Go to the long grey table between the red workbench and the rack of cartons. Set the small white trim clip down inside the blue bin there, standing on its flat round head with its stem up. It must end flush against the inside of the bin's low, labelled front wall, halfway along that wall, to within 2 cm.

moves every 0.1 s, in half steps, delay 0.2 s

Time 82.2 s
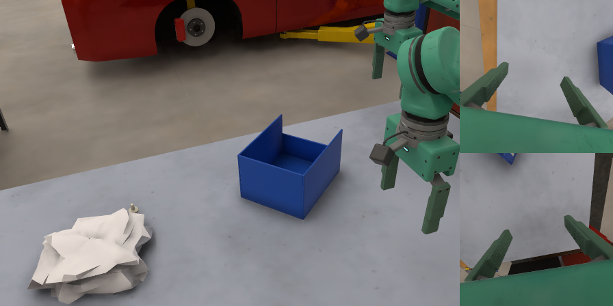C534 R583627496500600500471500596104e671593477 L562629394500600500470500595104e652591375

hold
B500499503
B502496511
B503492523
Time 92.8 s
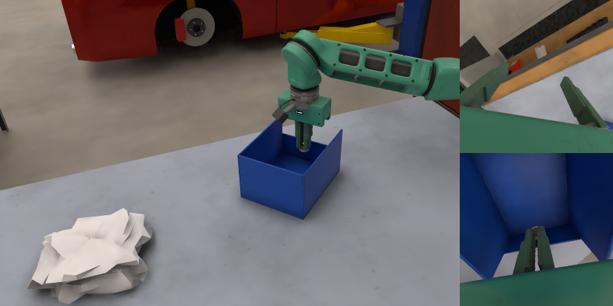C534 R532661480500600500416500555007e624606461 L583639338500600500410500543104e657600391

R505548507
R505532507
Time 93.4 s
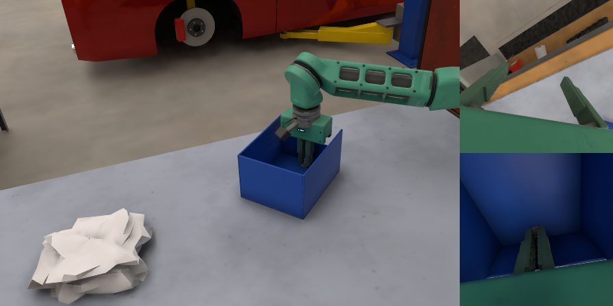C534 R533672482500600500417500555007e625608459 L583639338500600500410500543104e657600391

hold
hold
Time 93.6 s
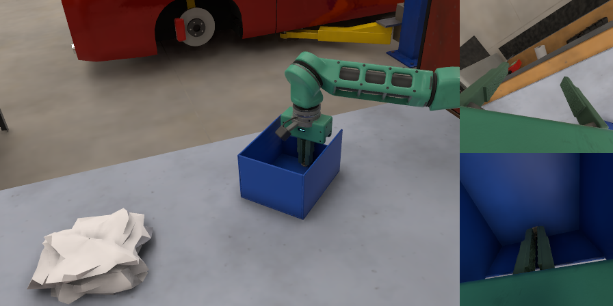C534 R533672482500600500417500555007e625608459 L583639338500600500410500543104e657600391

R504502503
R506500503
R506500503e500506498
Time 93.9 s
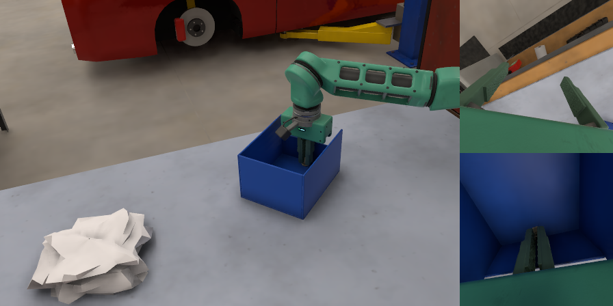C534 R533672483500600500417500555007e625608459 L583639338500600500410500543104e657600391

R504500503
hold
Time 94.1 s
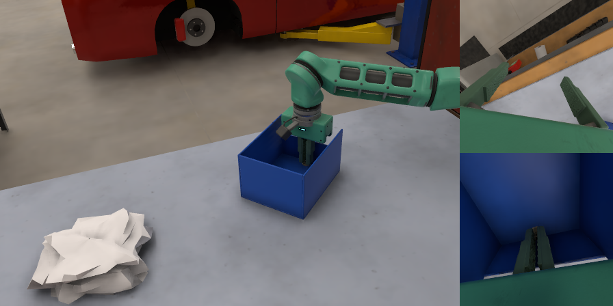C534 R534672483500600500417500555007e625608458 L583639338500600500410500543104e657600391

R502500502
hold
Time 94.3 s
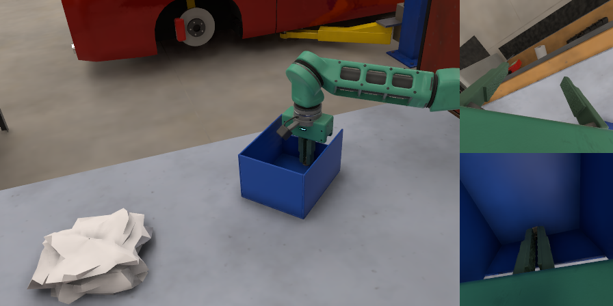C534 R534672483500600500417500555007e625609458 L583638338500600500410500543104e657601391

hold
R500500500500500500510
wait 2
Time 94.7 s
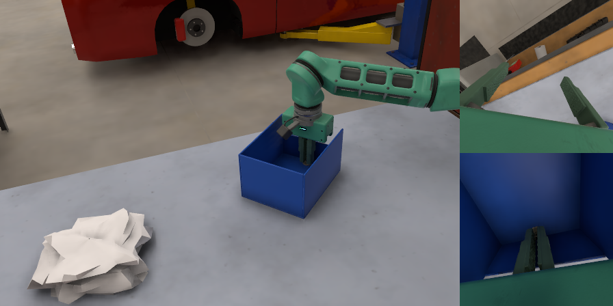C534 R534672483500600500417500555007e625608458 L583639338500600500410500543104e657600391

hold
hold
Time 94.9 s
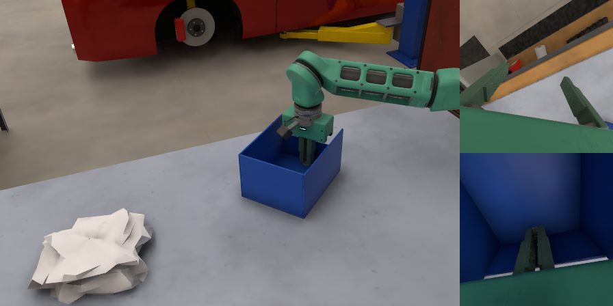C534 R534672483500600500417500555015e625608458 L583639338500600500410500543104e657600391

hold
R500492500
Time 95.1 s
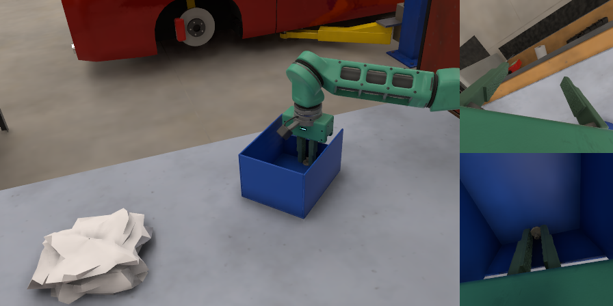C534 R534672483500600500417500555017e625609458 L583639338500600500410500543104e657600391

R500478500
R498454498500500500540
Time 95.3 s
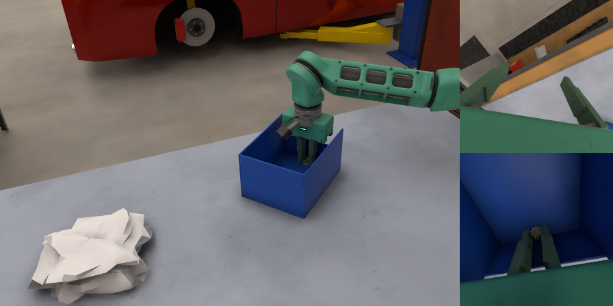C534 R534671483500600500417500555017e625608458 L583639338500600500410500543104e657600391

R497430496500500500540
R493412491500500500540
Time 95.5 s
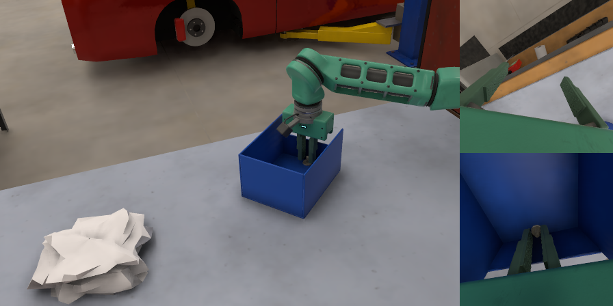C534 R534666483500600500417500555017e625608458 L583639338500600500410500543104e657600391

R490400485500500498540
R487396480500500498540
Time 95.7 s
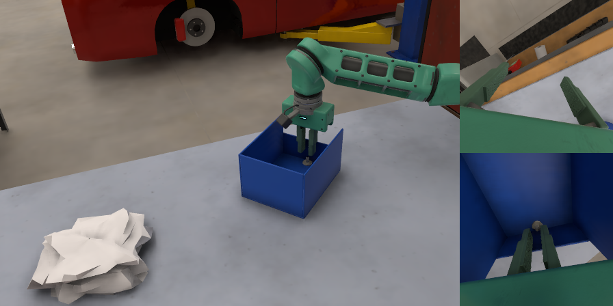C534 R533657482500600500417500555017e625607459 L583639338500600500410500543104e657600391

R485394478500500500540
R488410482
